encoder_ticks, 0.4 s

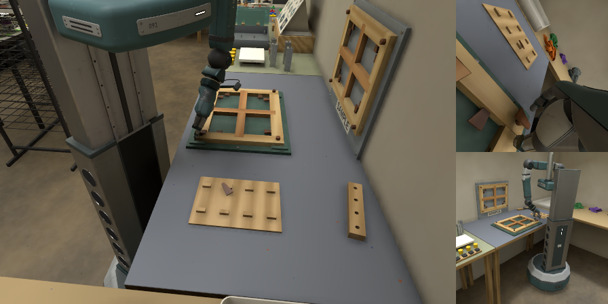R joints -93 79 110 32 154, 50 198 853, -26 -13 -96, 40 -92 1, 33, tips 15 15 125, 15 82 126, 6 43 74. Torso joints 900. Base. Camera 572 -390 1366, -45 65 -62, 82 57 1
995,2947,3296,2415,3794,33,15,15,125,15,82,126,6,43,74,900,0,0,2048

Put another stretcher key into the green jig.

995,2947,3297,2414,3794,16,15,26,125,15,68,126,6,43,74,900,0,0,2048
